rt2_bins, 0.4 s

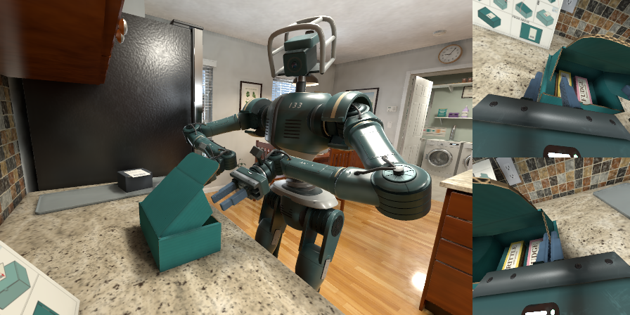R 492 -90 1037, 95 -1 -31, -1 -100 0, 2. L 453 129 1050, 92 -2 -40, 0 -100 6, 36. Base. Camera 716 571 1266, -56 -81 -19, -82 56 3

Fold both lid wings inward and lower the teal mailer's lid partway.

0 128 128 128 128 128 128 255 130 150 133 77 202 104 171 128 128 128
